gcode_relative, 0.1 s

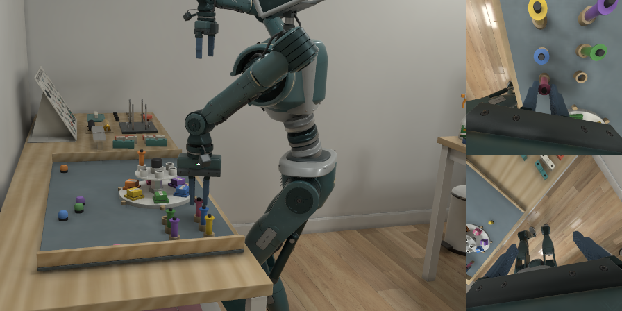R 378 -174 389, 0 0 -100, 0 -100 0, 110. L 137 480 70, -1 0 -100, 96 29 -1, 22. Base. Camera -329 1688 557, 29 -92 -27, -95 -31 4

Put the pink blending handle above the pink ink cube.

T2 G91 G1 X0.0 Y0.0 Z7.0 A0.0 B0.0 C0.0 S13.5
